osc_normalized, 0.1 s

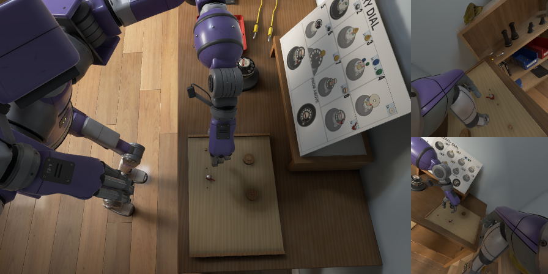R 311 -182 1202, 0 0 -100, 97 25 0, 96, tips 15 -12 123, 21 106 124, 4 106 125, -13 107 122. L 487 33 955, -1 0 -100, -31 95 0, 25, tips 15 -19 124, 15 -75 125, 6 -43 74, -10 -40 66. Base. Camera 531 -255 1732, -10 39 -92, 95 30 2

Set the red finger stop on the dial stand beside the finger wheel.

[0.000, 0.000, 0.000, 0.000, 0.000, 0.000, -1.00, 0.000, 0.000, 0.000, 0.000, 0.000, 0.000, 0.000, 0.000, 0.000, 0.000, 0.000, 0.000, -0.001, -0.082, -0.007, -0.004, -0.006, -0.200, 0.47, 0.000, 0.000, 0.000, 0.000, 0.000, 0.000, 0.000, 0.000, 0.000, 0.000, 0.000, 0.000, 0.000, 0.000, 0.000]
